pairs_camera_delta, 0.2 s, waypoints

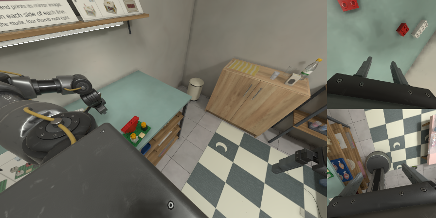R 324 173 239, -1 67 74, 77 48 -43, 110. L -423 2 745, -27 29 92, -69 -73 3, 52. Base. Head 40 47. Camera 639, 1 -68 -74

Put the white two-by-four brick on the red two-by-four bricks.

R: position x=+0 y=+0 z=+0 | L: position x=-41 y=-33 z=+37 rotation rx=-1.3 ry=-1.6 rz=-0.2 | base forward=+0 left=+0 turn_left=+0.0
